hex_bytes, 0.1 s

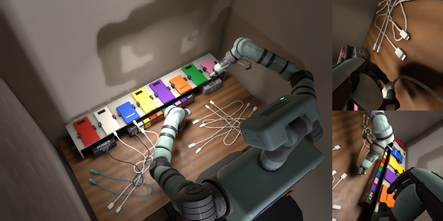R 275 1031 864, -3 100 8, -94 0 -33, 11, tips 14 22 90, 14 56 91, 5 37 63. L 119 1245 758, -18 95 26, -83 0 -56, 5, tips 15 -27 90, 15 -51 92, 6 -38 53. Base. Camera 2074, 2 84 54, 100 -2 0

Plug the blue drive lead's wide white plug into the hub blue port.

800800800800800800DBC8008008008008008008008008007EB80680A800800800FFF800800800800800800800800800800800800
